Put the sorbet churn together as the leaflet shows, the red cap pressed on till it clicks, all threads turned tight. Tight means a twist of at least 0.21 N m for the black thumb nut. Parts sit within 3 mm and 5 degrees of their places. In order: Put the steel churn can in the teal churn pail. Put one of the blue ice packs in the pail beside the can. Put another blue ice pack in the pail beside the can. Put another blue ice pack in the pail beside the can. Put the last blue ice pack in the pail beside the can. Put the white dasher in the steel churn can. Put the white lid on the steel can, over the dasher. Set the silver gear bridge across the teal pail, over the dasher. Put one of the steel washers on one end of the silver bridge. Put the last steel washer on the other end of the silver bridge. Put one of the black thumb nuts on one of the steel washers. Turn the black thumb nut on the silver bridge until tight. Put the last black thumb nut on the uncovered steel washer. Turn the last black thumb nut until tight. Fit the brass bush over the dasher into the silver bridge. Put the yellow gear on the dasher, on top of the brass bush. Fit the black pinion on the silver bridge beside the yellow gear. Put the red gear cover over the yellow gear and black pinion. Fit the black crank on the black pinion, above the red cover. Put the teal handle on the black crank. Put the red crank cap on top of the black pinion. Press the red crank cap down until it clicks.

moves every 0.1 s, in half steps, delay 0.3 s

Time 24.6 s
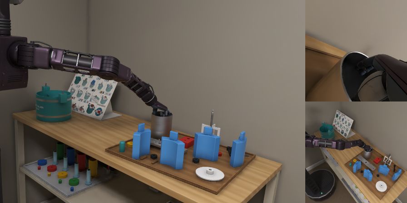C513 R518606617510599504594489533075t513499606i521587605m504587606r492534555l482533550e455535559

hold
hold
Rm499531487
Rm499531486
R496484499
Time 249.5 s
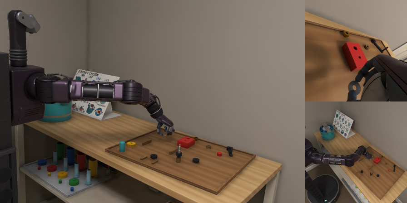C513 R518618600499600499599501511010t515522591i515554591m505537555r492535549l483532546e482554533

R370462563499454506500e494474529
R370462563499452506500e492464541
R370464561499452504500e489464547
R368460562501454506500e486464554
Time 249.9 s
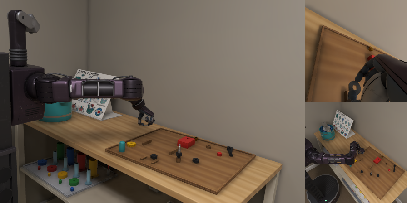C513 R493611612497600498591504541010t515522591i515554591m505537555r492535549l483532546e481550537

R368464562501454506500e483474558
R370462563501454506500e477476565
R370462561501454506500e473476568
R370462561501454506500e468476569
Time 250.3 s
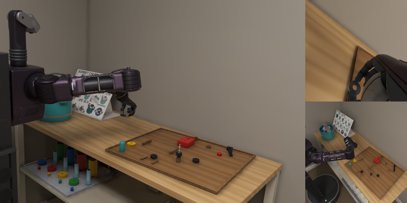C513 R468604624495600496574506567010t515522591i515554591m505537555r492535549l483532546e479544548

R372462561501454504500e464480570
R370462561501454504500e457480573
R370464561501454506500e451482574
R370464561503454507500
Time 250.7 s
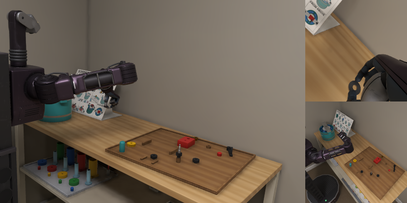C513 R443597636493600495549508587010t515522591i515554591m505537555r492535549l483532546e472539562

R372462561503454507500
R372462561503454507500
R370462561503454507500
R370464561505454507500
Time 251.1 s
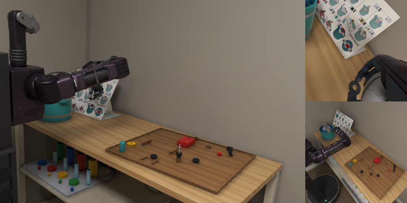C513 R418589648492599493520508598010t515522591i515554591m505537555r492535549l483532546e462536576

R370464561505454507500
R375466557505456507500
R384474553503460505500
R417498539503472505500
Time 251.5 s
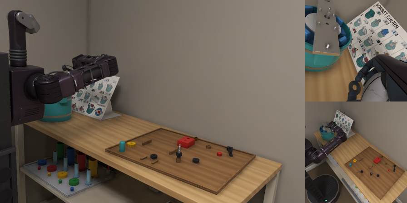C513 R393582660490599492488507599010t515522591i515554591m505537555r492535549l483532546e447537590

R451524523504484503500
R482526509
R496512501502498500500
hold
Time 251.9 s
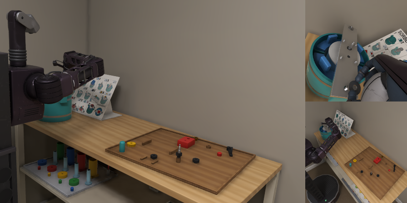C513 R376581668489599491468505595010t515522591i515554591m505537555r492535549l483532546e433542599

hold
hold
hold
hold
R501500496
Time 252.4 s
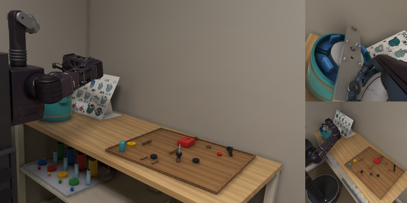C513 R375583668489599491467504594010t515522591i515554591m505537555r492535549l483532546e433543599

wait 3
R500504500
R500508502
R500512500
R498516500
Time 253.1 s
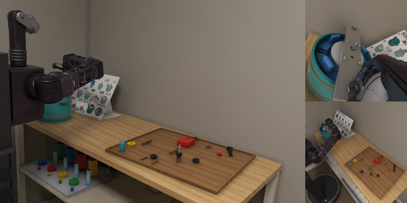C513 R376583668489599491467504594010t515522591i515554591m505537555r492535549l483532546e433543599

R498518498
R498516498e500502502
R498510498500500498500
hold
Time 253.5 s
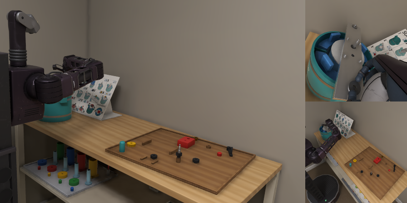C513 R376586668489599491467504594010t515522591i515554591m505537555r492535549l483532546e433545599

R498500500
hold
hold
hold
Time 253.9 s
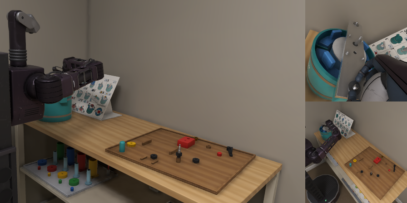C513 R376588668489599491467505594010t515522591i515554591m505537555r492535549l483532546e433544599

Rt500502499i500498499
Rt499500500i500499500
Rt500498500i500502500
Rt500495500i500505500
Rt499494500i499507500m500500502r500500502l500500501
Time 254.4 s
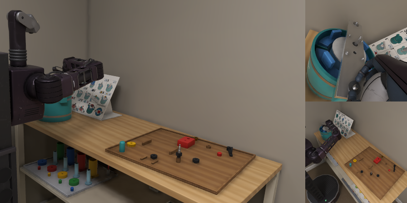C513 R376588668489599491467505594010t515522591i515554591m505537555r492535549l483532546e433544599

Rt499497499m500499504r500498502l500500503
Rm500500505r500498503
Rm500500505r500499503
R498492498m500500504l500500501
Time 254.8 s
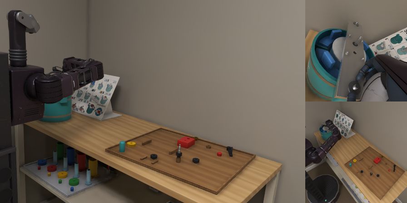C513 R376588668489599491467505594018t514517591i514559591m505537555r492535550l483532546e433544599

R498478498l500500501
R498468498r500500502
R498466498l500500501
R498474500
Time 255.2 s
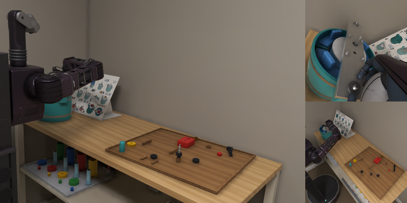C513 R376587668489599491467505594018t513517590i514561591m505537561r492533553l483532549e433544599

R498484500r499501501
hold
hold
hold
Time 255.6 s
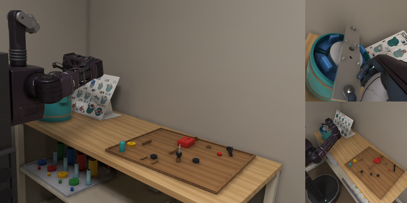C513 R376581668489599491467505594018t513517590i514561591m505537562r492533555l482532550e432541599

Rt501500501i500501502m500500501
Rt501496507i500507508m499501510
Rt501486513i501518513m499511529
R498500498t501477512i504524510m499537540
Rt501476506i506520505m501549533
